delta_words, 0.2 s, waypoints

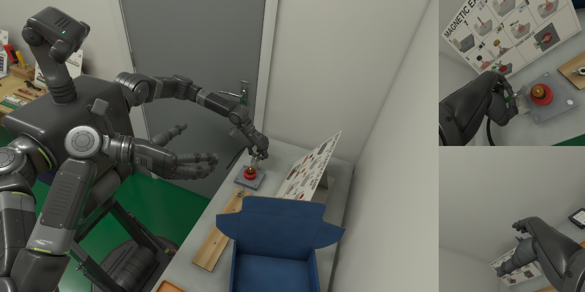R -48 397 468, 77 13 63, 61 14 -78, 96, tips 15 -12 123, 21 106 124, 4 106 125, -13 107 122, -28 104 102. L 171 876 924, 1 100 0, -89 1 45, 0, tips 17 -36 105, 20 -56 107, 6 -45 63, -10 -43 56, -22 -42 51. Base. Camera 962, 0 66 75, 100 0 0

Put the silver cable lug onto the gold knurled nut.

R right 0t500500500 L left 11 down 4 near 10 tipaway 0 open 1t502485492i502516490m500501500r500500500l501500500
